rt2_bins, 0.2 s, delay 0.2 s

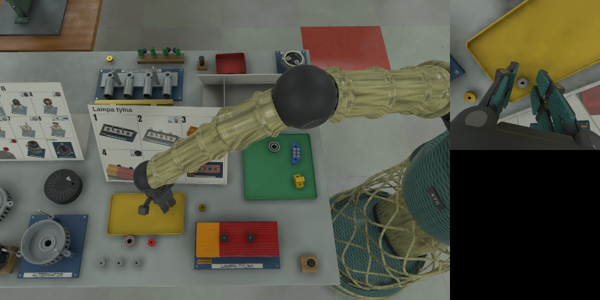R 887 -286 49, 0 1 -100, 46 -89 -1, 32. Base. Camera 789 74 1146, -12 -39 -91, -95 31 0

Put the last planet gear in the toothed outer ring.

0 129 129 121 128 128 128 182 128 128 128
